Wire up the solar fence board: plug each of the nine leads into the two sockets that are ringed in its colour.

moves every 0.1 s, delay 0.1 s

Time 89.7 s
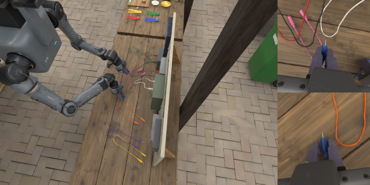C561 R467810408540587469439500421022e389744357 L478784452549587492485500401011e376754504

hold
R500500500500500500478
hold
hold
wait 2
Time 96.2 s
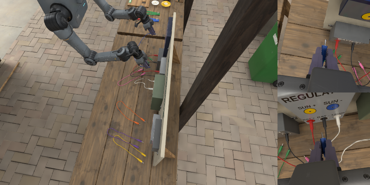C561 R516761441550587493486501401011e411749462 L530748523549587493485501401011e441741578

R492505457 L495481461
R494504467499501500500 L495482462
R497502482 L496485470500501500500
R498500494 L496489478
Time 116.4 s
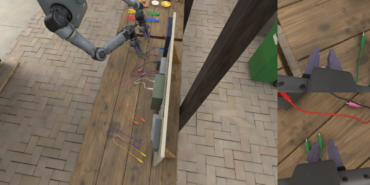C561 R503796521537586466432499426021e427739469 L522794561537587467433500426021e441723635

hold
hold
hold
R505509495501499500500
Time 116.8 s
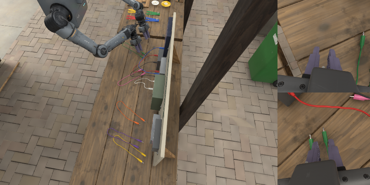C561 R503797522537587466432500426021e428739470 L522794561537587467433500426021e441723635

R509518489500498500500
R508522488500498500500
R506521493e503497499
R503519496
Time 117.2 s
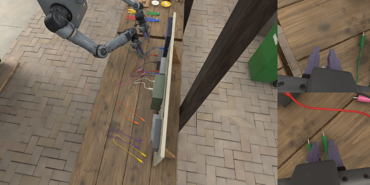C561 R506805518537587467434500425021e428739469 L522794561537587467433500426021e441723635

R502515498
R500510500
R500505501
hold
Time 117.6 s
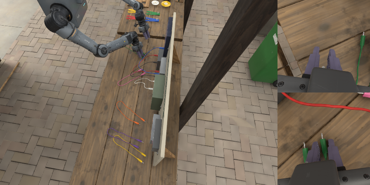C561 R507811517537587467434500425021e429738470 L522794561537587467433500426021e441723635

hold
R500500500500500500479
hold
hold
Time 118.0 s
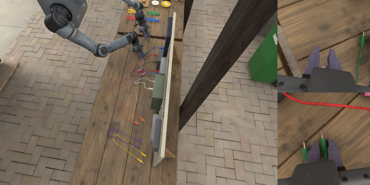C561 R507811517537587467434500425019e429738470 L522794561537587467433500426021e441723635

hold
hold
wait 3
R496488500
R489477500 L499500498
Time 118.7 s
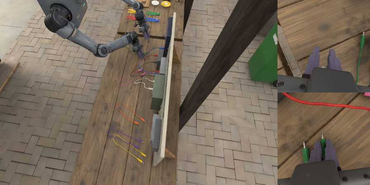C561 R507810517537587467434500425011e428739469 L522794561537587467433500426021e441723635

R477479496 L494501487
R467486490 L487503474
R471488476 L482504464
R482487463 L481504459
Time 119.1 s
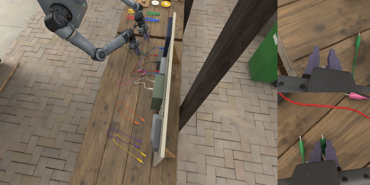C561 R496801515538587468434501425011e421743458 L518795554537587467433500426021e441726631

R489485456 L481503458
R490485457 L481503460
R490488466 L484503468
R493492476 L489502476
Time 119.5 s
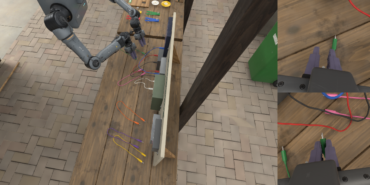C561 R490794495538587468434500425011e412745443 L509797534537587467433500426021e442731622

R498495488 L495501488
R500498496 L498500497
hold
hold
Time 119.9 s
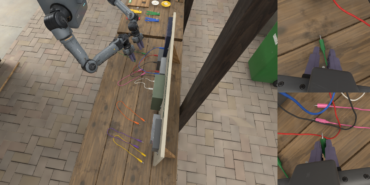C561 R489793492537587467434500425011e410745440 L508797531537587467433500426021e442733620

hold
L502504498500494500500
L505508497500488500500
L505509496500484500500
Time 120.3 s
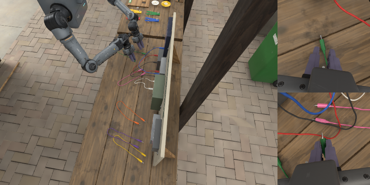C561 R490793492538587467434500425011e410745441 L508798531539587469438500422021e441734618

L506510496500482499500
L506511496500483499500e500506487
L505513496500485500500
L505517498500490500500
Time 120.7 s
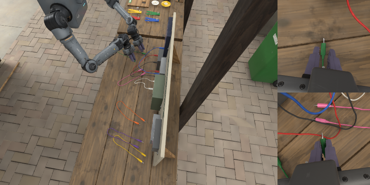C561 R489793492537587467434500425011e410745441 L511804529546587481462500407021e441737612

L503520499
L502516500
L501509499
L500503499
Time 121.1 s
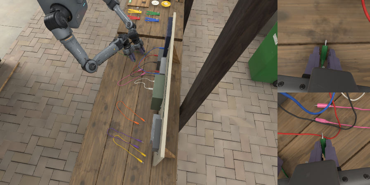C561 R489793492537587467434500425011e410745441 L512810528547587483466500406021e441738610

hold
L500500501500500500479
hold
hold
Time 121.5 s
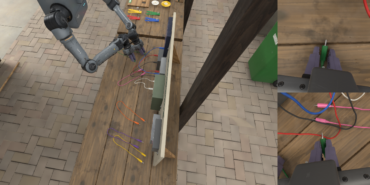C561 R489793492537587467434500425011e410745441 L512811528547586483465500406021e441738610

hold
hold
hold
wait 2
R499490487500495500500 L497487500
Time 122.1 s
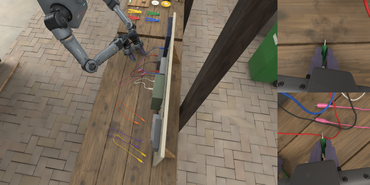C561 R489793491538587468435500424011e410745441 L512810528547587483465500406012e441738610

R498480473500490500500 L494473499500499500500
R497474464500487500500 L491465495500497500500
R498471461500486500500 L488461492500496500500e494505494
R500470461500485500500 L487456490500495500500e491510485
